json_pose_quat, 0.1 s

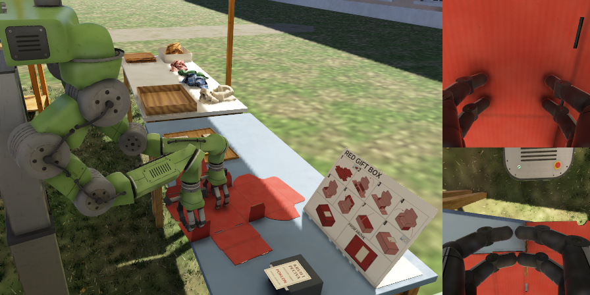R 332 -150 94, 0 0 -100, 1 100 0, 2, tips 18 -11 131, 18 7 131, -18 8 131, -18 -7 131. L 533 40 18, 1 0 -100, 0 100 0, 73, tips 18 44 146, 18 -45 146, -18 -44 147, -18 44 147. Base. Camera -62 -989 848, 46 77 -45, 87 -50 3
{"right": {"position": [0.332, -0.150, 0.094], "rotation": [0.002, -0.005, -1.000, 0.002], "gripper": 0.002, "thumb": [0.018, -0.011, 0.131], "index": [0.018, 0.007, 0.131], "middle": [-0.018, 0.008, 0.131], "ring": [-0.018, -0.007, 0.131]}, "left": {"position": [0.533, 0.040, 0.018], "rotation": [0.005, 0.002, 1.000, 0.000], "gripper": 0.073, "thumb": [0.018, 0.044, 0.146], "index": [0.018, -0.045, 0.146], "middle": [-0.018, -0.044, 0.147], "ring": [-0.018, 0.044, 0.147]}, "base": [0.000, 0.000, 0.000]}

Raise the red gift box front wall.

{"right": {"position": [0.331, -0.150, 0.090], "gripper": 0.000, "thumb": [0.018, -0.006, 0.131], "index": [0.018, 0.004, 0.131], "middle": [-0.018, 0.005, 0.131], "ring": [-0.018, -0.004, 0.131]}, "left": {"position": [0.530, 0.041, 0.011], "rotation": [-0.001, 0.020, 1.000, 0.007], "gripper": 0.075, "index": [0.018, -0.046, 0.147], "middle": [-0.018, -0.045, 0.147]}}
